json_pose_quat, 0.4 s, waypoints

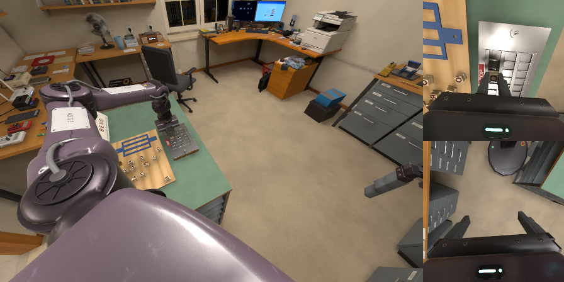R 386 -217 380, 0 0 -100, 0 100 0, 110. L 427 545 61, 0 0 -100, 89 -46 0, 18. Base. Head 35 50. Camera 118 46 661, 52 37 -77, 57 -82 0
{"right": {"position": [0.386, -0.217, 0.380], "rotation": [0.001, 0.000, -1.000, 0.000], "gripper": 0.110}, "left": {"position": [0.427, 0.545, 0.061], "rotation": [0.000, 0.855, 0.519, 0.002], "gripper": 0.018}, "base": [0.000, 0.000, 0.000], "head": [0.612, 0.873]}

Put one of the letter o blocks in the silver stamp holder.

{"right": {"position": [0.387, -0.217, 0.380], "rotation": [0.000, 0.000, -1.000, -0.001]}, "left": {"position": [0.427, 0.546, 0.049], "rotation": [0.000, 0.857, 0.515, 0.002], "gripper": 0.010}, "head": [0.610, 0.873]}
